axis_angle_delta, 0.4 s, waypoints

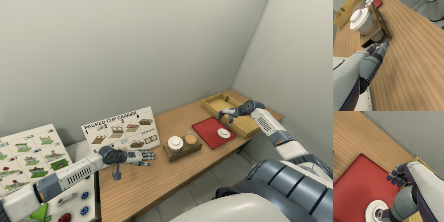R 419 -651 1037, 0 0 -100, 100 0 0, 65, tips 15 7 124, 21 87 125, 4 86 125, -12 86 122, -27 89 109. L 457 -28 926, 0 0 -100, 3 100 0, 30, tips 55 -104 75, 27 -143 97, 4 -153 102, -18 -145 98, -40 -123 85. Base. Camera 124 -40 1604, 67 -36 -65, -47 -88 0

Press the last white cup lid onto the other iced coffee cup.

right position: -0.9 -7.0 -5.4; rotation: -0.91 0.27 -0.32 0.3; gripper: 6.5; thumb: 0.0 0.0 0.0; index: 0.0 0.0 0.0; middle: 0.0 0.0 0.0; ring: 0.0 0.0 0.0; little: 0.0 0.0 0.0
left position: 0.0 0.0 0.0; gripper: 2.9; thumb: 0.1 0.0 0.1; index: 0.0 0.0 0.0; middle: 0.0 0.0 0.0; ring: 0.0 0.0 0.0; little: 0.0 0.0 0.0
